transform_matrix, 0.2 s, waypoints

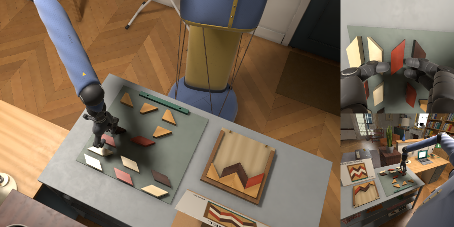R 738 -430 58, 1 0 -100, -97 25 -1, 35, tips 0 -30 159, 15 28 160, -15 28 160. Camera 1303 -53 1411, -48 -7 -88, -18 98 2
matrix: -0.249 -0.968 0.011 0.738 -0.969 0.249 0.004 -0.430 -0.007 -0.009 -1.000 0.058; gripper: 0.035; thumb: 0.000 -0.030 0.159; index: 0.015 0.028 0.160; middle: -0.015 0.028 0.160

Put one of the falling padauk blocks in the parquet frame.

matrix: -0.253 -0.967 0.010 0.739 -0.967 0.253 -0.003 -0.436 0.000 -0.010 -1.000 0.055
